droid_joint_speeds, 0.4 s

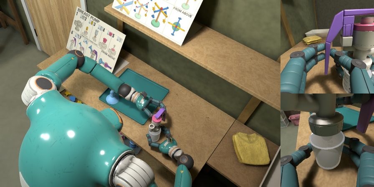R joints 5 39 -16 111 -81 50 -161, 362 -108 44, 28 91 -31, 96 -30 0, 55, tips 0 -36 145, 12 36 147, -12 37 146. L joints 72 41 -94 90 -140 -33 -71, 435 -94 124, 7 -100 -2, -99 -7 -11, 5, tips 0 12 145, 12 -10 147, -12 -10 146. Torso joints 475. Base. Camera -212 -392 1176, 51 35 -79, 62 -78 6

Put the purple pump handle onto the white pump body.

[0.00, 0.00, 0.00, 0.00, 0.00, 0.00, 0.00, 0.68, 0.000, 0.000, 0.000, 0.000, 0.000, 0.000, 0.000, 0.000, 0.000, 0.00, 0.00, 0.00, 0.01, 0.00, 0.00, 0.00, 0.88, 0.000, 0.029, 0.007, 0.000, -0.030, 0.006, 0.000, -0.030, 0.006, 0.000, 0.000, 0.000, 0.000]
